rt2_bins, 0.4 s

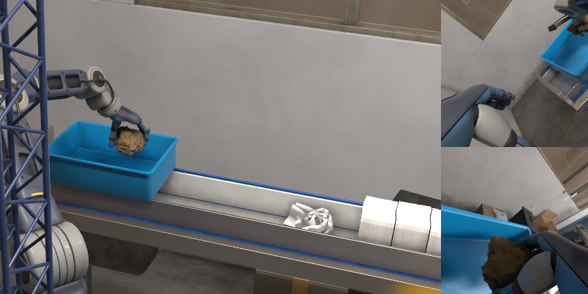R 803 -42 172, 7 -1 -100, 65 -76 5, 70, tips 13 -6 104, 18 77 105, 3 77 105, -11 76 102. L 578 310 378, 0 0 -100, -100 0 0, 81, tips 13 10 103, 18 -89 104, 3 -89 105, -11 -90 102. Camera -878 -747 960, 89 24 -40, 28 -96 6

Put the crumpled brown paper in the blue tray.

0 125 189 97 127 125 141 40 128 128 128 128 128 128 128 128 128 128 128 128 128 128 128 128 128 128 0 128 128 128 128 128 128 128 128 128 128 128 128
